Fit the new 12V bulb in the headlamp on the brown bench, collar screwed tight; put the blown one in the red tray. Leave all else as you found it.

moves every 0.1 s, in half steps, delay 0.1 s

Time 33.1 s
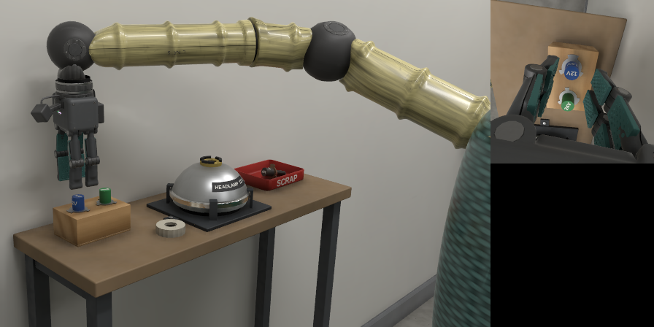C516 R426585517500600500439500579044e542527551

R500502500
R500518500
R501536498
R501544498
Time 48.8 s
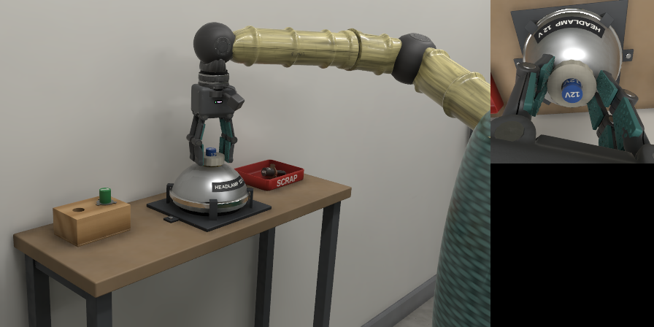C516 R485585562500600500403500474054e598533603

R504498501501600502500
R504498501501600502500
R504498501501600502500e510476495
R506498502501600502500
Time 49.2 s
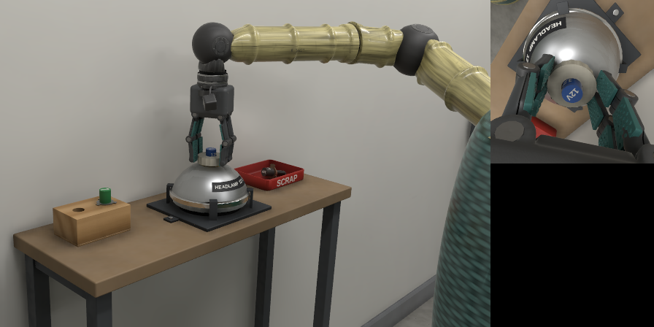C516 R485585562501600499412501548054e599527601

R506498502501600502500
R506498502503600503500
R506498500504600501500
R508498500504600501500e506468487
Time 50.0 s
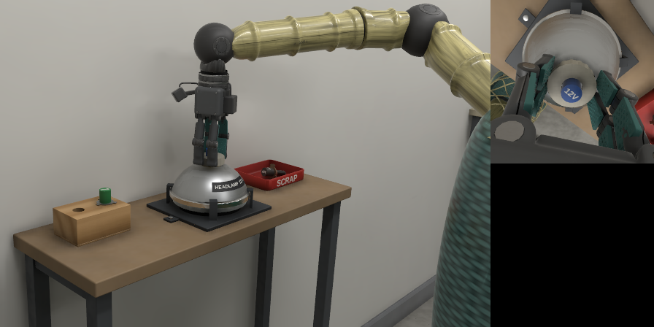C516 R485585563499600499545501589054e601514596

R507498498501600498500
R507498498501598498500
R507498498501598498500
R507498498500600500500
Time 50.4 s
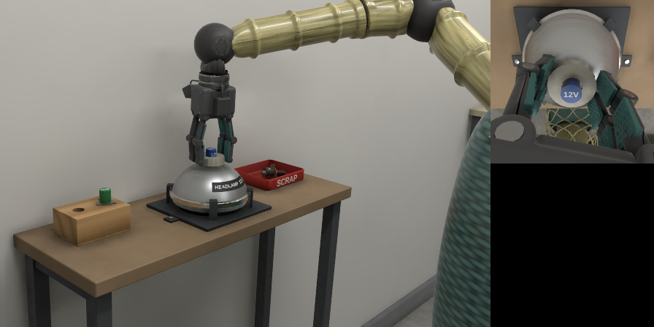C516 R485585563499600500594501534054e601506591

R507498498500600500500
R507498498500596500500
R505498497500582500500e500470477
R504498499500564500500
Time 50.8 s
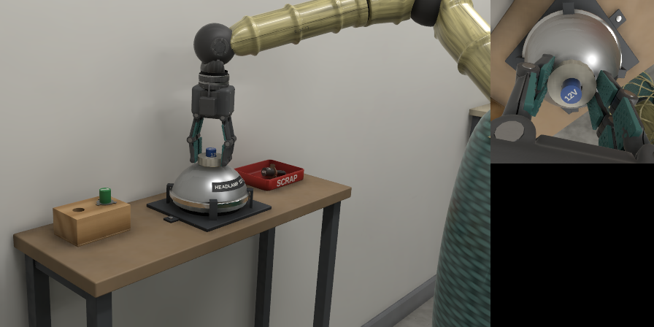C516 R485585563500600500593500462054e600498585

R504498499500538500500
R504498499500518500513
hold
R504498499500502500500
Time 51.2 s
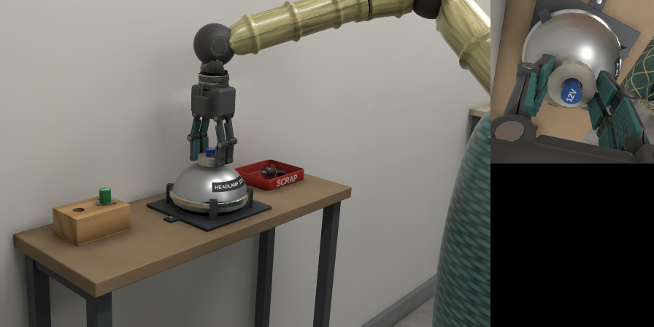C516 R485585563500600500580500440062e600496583

hold
R498500499500496500500
R498500499500476500500
R500500500500450500500
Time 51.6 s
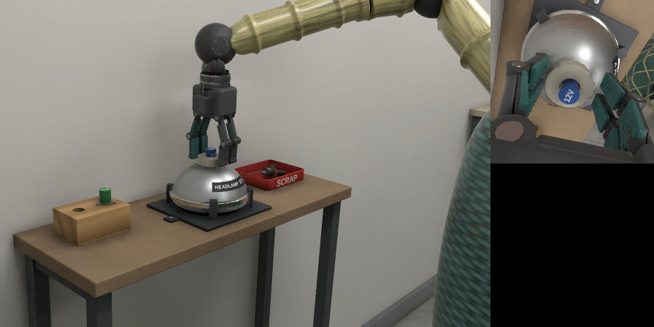C516 R486585563500600500582500443068e600496584

R500500500500424500500
R500500500501406498500
R499500498501400498500
R499500498500398500500
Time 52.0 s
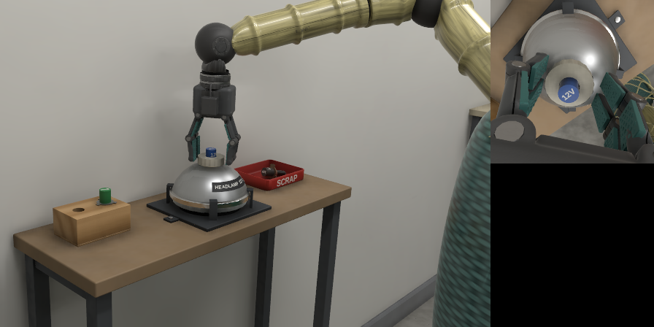C516 R486585563500600500600500500068e601504590

R500500500500398500500
R500500500501398498500e500544527
R499500498501396498500
R498500499499398498500
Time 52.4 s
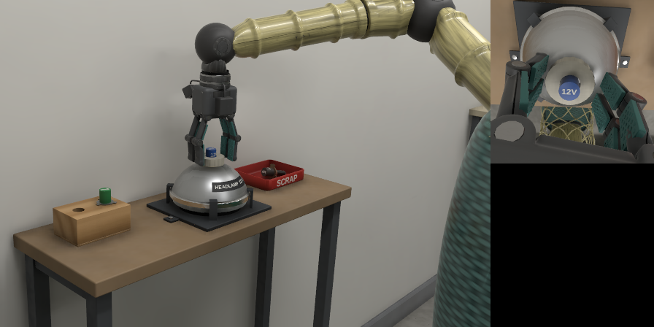C516 R486585563500600500571500571068e601513595

R501498498498398499500
R501500498500398500500
R500502500501398498500
R500500500501398498500
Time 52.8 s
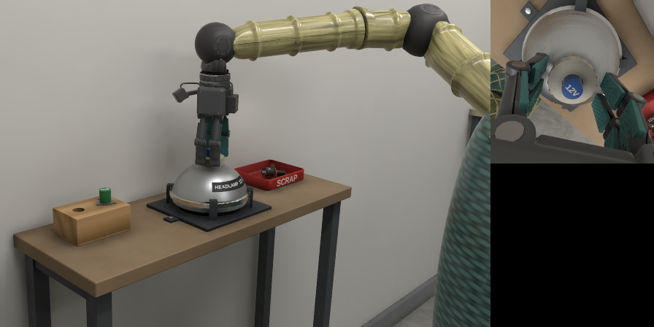C516 R486585563500600500500500600068e600520599

R501500498500396500500e497536516
R500500500500396500500
R500500500501398498500
R499498498501398498500
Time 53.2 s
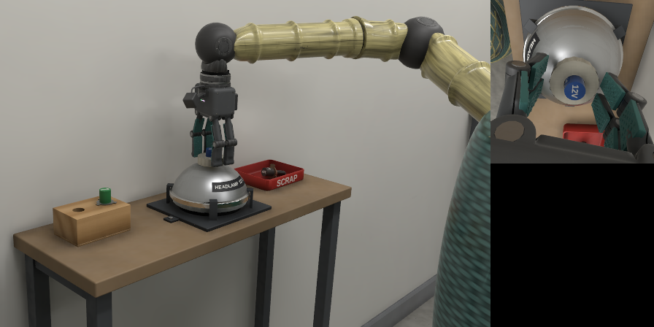C516 R486585563500600500429500570068e600527602

R499500498501398498500
R500500500501398498500e495530509
R500500500501398498500
R499500498499400498500
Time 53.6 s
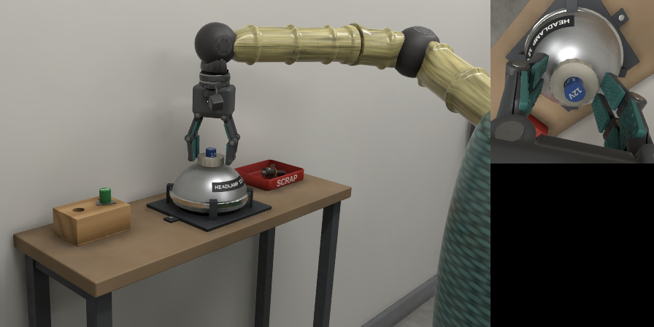C516 R486585563500600500400500499068e599533604

R499500498501416498500
R500500500500438500500
R500498500500462500500
R501500498500482500500
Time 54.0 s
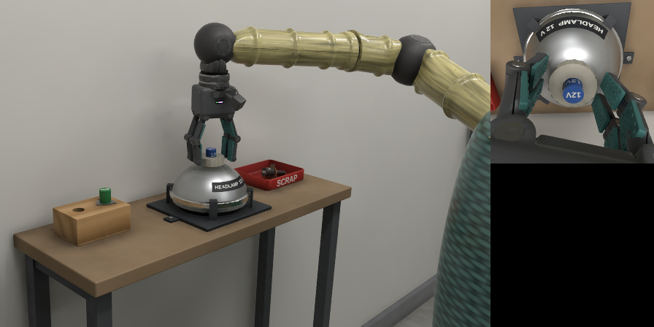C516 R486585563500600500416500445068e598535604

R501502498500494500500
hold
R500500500
R500500500500500500477
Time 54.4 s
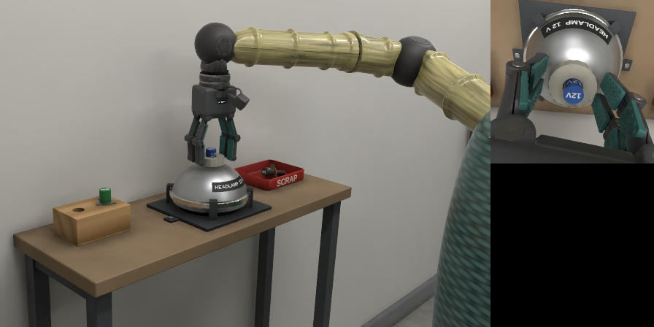C516 R486585563500600500419500441068e598536605

hold
hold
R502500501
hold
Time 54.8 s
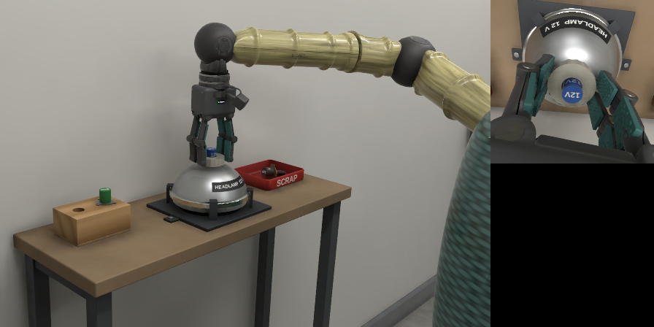C516 R485585563500600500419500441054e598536605

hold
R502500501500524500500e500500500
R502500501500552500500
R502500501500576500500
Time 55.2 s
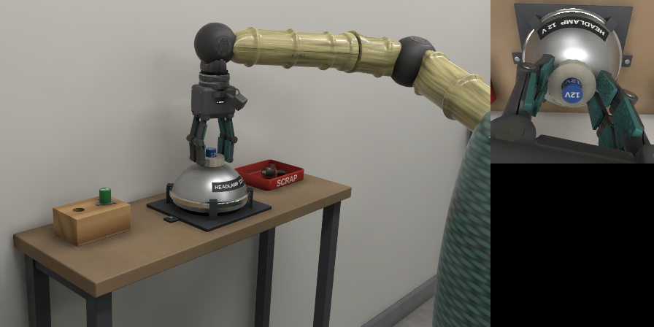C516 R485585563500600500410500457054e598535604

R502500501500594500500
R504500501500602500500
R504500501499604502500e506480495
R504500501499604502500
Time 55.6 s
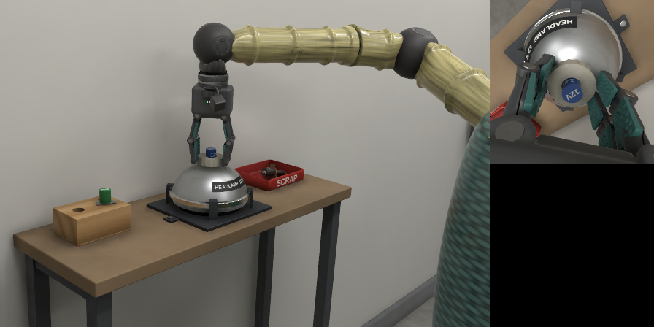C516 R485585562500600500404501529054e599530603

R506500502501604502500
R506500502501604502500
R506500502501604502500
R506500500502604501500
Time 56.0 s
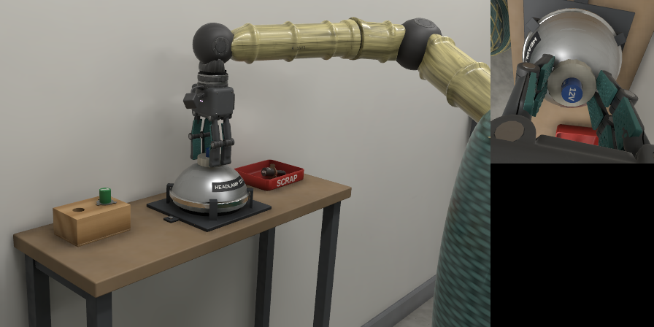C516 R485585563500600499453501588054e600524601

R506500500502602501500e505470489
R506500500502602501500
R508502500502604499500
R508502500502604499500
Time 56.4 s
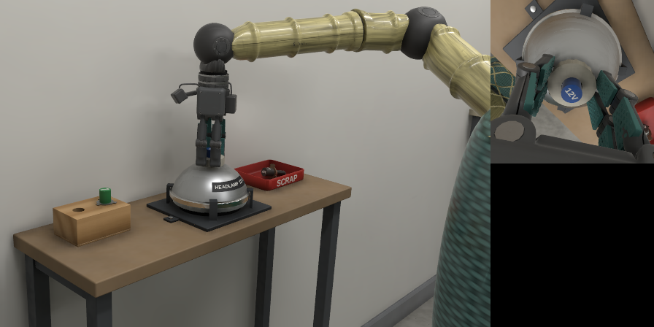C516 R485585563499600499529501596054e600517598

R507502498502604499500
R507502498502604499500
R507502498501602498500e502466480
R507502498500602500500
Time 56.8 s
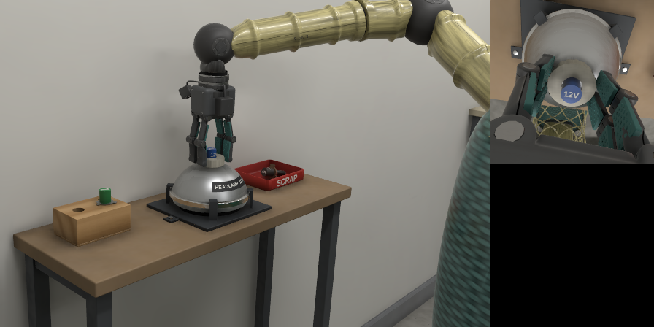C516 R485585563500600500588501548054e601509593

R507502498500602500500
R507502498500592500500
R507502498500578500500
R505502497500562500500
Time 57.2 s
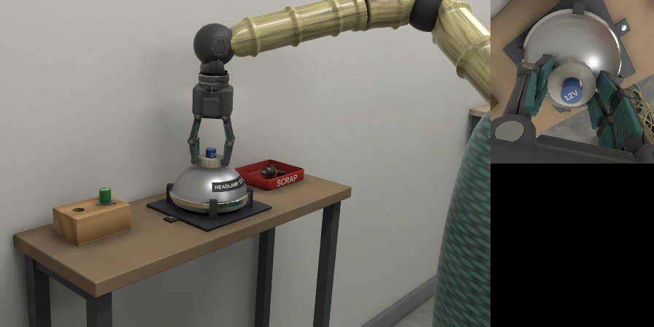C516 R485585563500600500598500481054e600501588

R505502497500548500500
R504502499500538500500
R504502499500530500500e504492495
R504502499500526500500
